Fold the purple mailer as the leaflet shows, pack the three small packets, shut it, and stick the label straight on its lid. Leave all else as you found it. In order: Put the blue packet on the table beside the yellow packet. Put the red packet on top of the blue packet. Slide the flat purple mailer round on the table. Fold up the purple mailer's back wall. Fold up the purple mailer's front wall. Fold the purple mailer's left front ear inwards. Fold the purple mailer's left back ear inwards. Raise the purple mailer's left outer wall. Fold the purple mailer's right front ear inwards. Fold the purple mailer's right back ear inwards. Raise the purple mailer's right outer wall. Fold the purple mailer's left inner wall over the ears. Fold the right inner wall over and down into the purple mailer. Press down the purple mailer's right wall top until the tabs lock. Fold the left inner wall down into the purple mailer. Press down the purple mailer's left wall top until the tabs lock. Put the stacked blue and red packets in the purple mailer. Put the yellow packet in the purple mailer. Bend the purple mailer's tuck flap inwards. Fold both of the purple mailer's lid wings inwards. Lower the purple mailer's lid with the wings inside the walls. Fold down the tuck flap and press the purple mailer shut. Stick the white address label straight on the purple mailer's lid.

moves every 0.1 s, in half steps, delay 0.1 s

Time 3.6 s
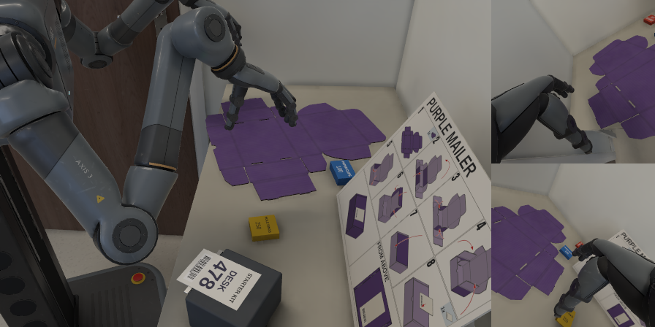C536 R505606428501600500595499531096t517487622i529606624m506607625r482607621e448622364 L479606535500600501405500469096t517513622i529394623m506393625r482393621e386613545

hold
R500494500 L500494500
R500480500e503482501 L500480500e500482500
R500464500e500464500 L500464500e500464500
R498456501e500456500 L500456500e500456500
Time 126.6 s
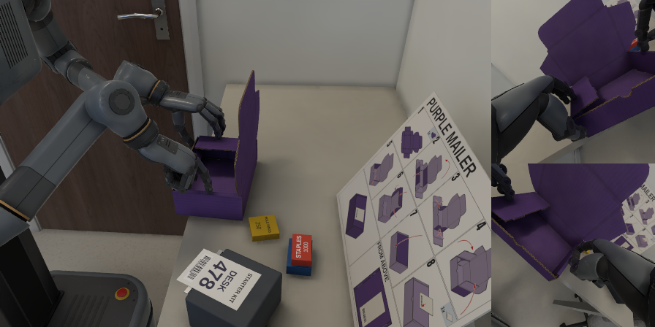C536 R463634407489599500599511499000t535578595i530610620m506540565r487537559e384618348 L472638462537592488408539509060t517491624i527415625m506415625r484415621e365609531

R499530498
R501528497
hold
Ri500499501
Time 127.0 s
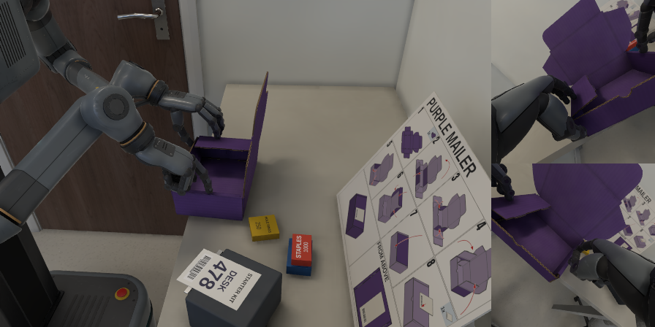C536 R463635407494600501600506499000t535578595i530611620m506540565r487537559e381618347 L472638462538592488408539509060t517491624i527415625m506415625r484415621e365609531

hold
hold
Li500503501
hold
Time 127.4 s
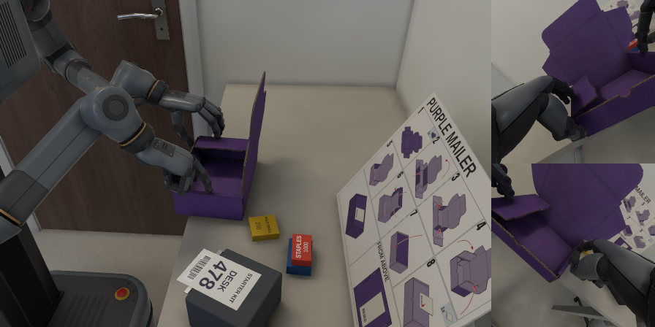C536 R463635407494600501600506499000t535578595i530610621m506540565r487537559e381618347 L472638462538592488408539509060t517491624i527415625m506415625r484415621e365609531

L502506499502500506500
L497500499505500513500i500502500
L495490510508508523500
Ri500499500 L496474544515530525500i500503499
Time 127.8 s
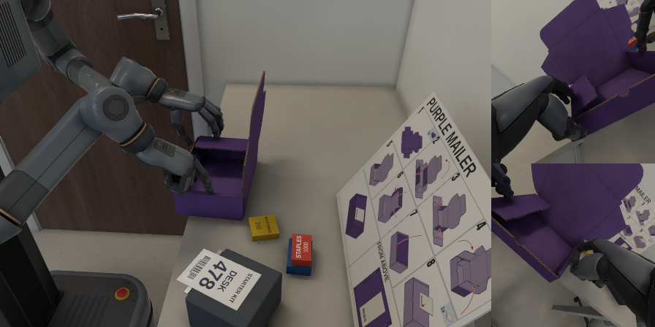C536 R463635407494600501600506499000t535578595i530611621m506540565r487537559e381618347 L471637463532594490406533511060t517491624i527415625m506415625r484415621e367609531

L502468569516550522500
Ri500498501 L512478566511558513500
L517490551504558507500i500499500
R501522497 L521498542502552506500i500497500
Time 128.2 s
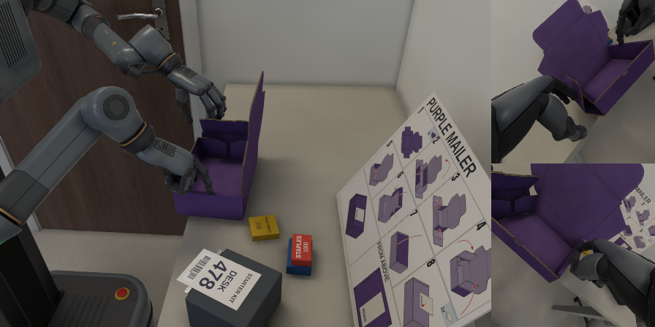C536 R463635407494600500600506499000t535578595i530610620m506540565r487537559e381618347 L471632476517598491414519548059t517491624i527418625m506415625r484415621e376585551

L521500537501546504500
L524504534499540503500
L528510526498532501500
L531514521500528500500
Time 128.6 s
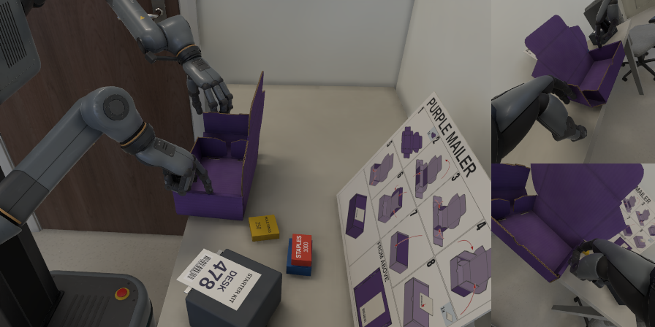C536 R463635407494600500600506499000t535578595i530610621m506540565r487537559e381618347 L475632483511599487435517574060t517491624i527415625m506415625r484415621e389555557

L533518516500532500500e528526495
L537520515498540501500e523568492
Ri500498500 L537520515496546501500e529578486
L540520512496546499500e542576475
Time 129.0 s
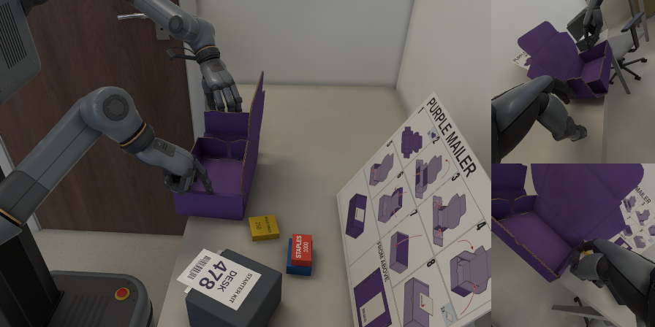C536 R463635407494600500600506499000t535578595i530610621m506540565r487537559e381619347 L481635487508598484457518588060t517491624i527415625m506415625r484415621e396559556

L530514507497534499500
Ri500497501 L513508502
Ri500497501
Ri500496502
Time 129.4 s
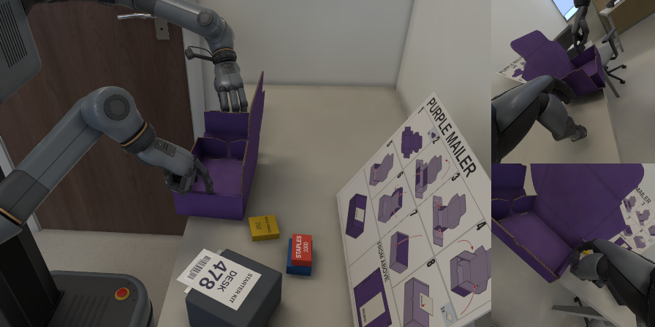C536 R464636407494600501600506499000t535578595i530610620m506540565r487537559e381618347 L486637488505598480475520595060t517491624i527415625m506415625r484415621e402570552

Ri500496502
hold
Ri500497502
L506504498
L507504496
hold
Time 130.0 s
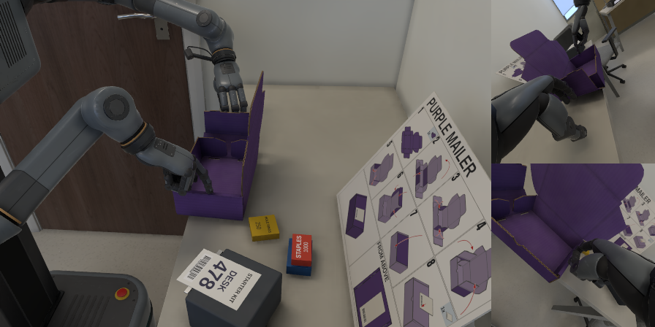C536 R463635407494600500600506499000t535578595i530610621m506540565r487537559e381618347 L486637488505598481475520595060t517491624i527415625m506415625r484415621e402570552

Ri500498501
hold
L505502496498502501500
L508502474494512500500
Ri500497500 L510504448489522499500
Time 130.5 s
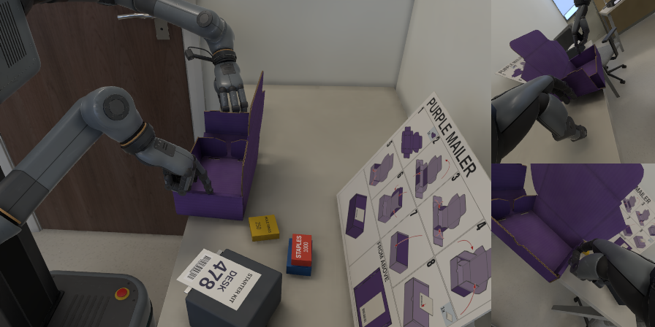C536 R463635407494600500600506499000t535578595i530610621m506540565r487537559e381618347 L486637488505598480475520595060t517491624i527415625m506415625r484415621e403570551

L512502449487524498500
Ri500498500 L509500463487524500500
Ri500498501 L507500470489524499500
Ri500497501 L507500470489522499500
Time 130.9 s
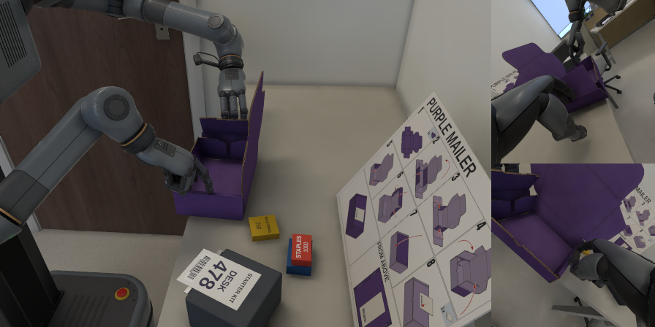C536 R464635407494600500600506499000t535578595i530610620m506540565r487537559e381618347 L487637478502596471492529595060t517491624i527416625m506415625r484415621e409578546

L510502473490520501500
L512502475488518502500
Ri500496502 L512504475488518502500i500498500
L512506475490518501500
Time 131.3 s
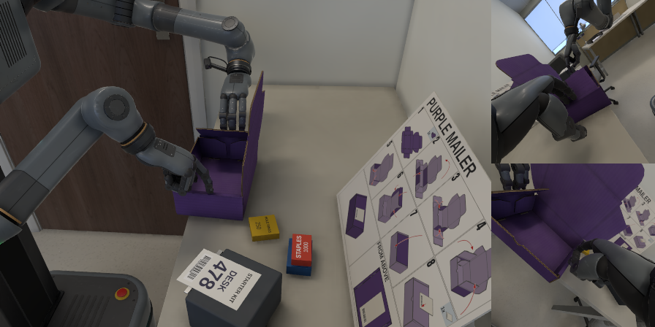C536 R463636407494600500600506499000t535578595i530610620m506540565r487537559e381618347 L488636472496593463508538592060t517491624i527416625m506415625r484415621e415583540

Ri500496502 L509508470490510501500
L502510461488502502500e509514484
L498512463494500502500
L497512467502500499500t500498500i500502500m500502501r500502500
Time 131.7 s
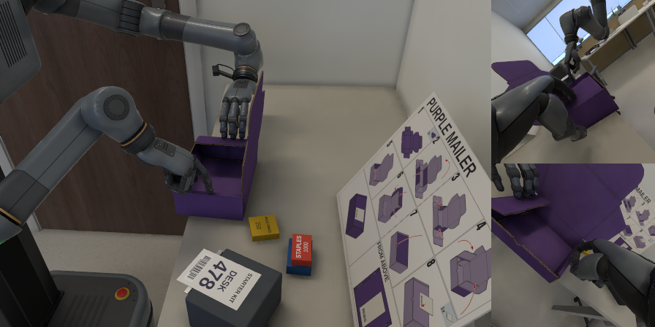C536 R463635407494600500600506499000t535578595i530610620m506540565r487537559e381618347 L489637465492589455515546587060t517491624i527414625m506416624r484415621e419587534

L497508473508500499500t500497500m500501500r500503500
L495506479513500500500t500490500i500506500m500503500r500505500
L499506484516500499500t501480497i499511499m500506499
L502506489518500498500t502475496i499514499m500508499r500504500
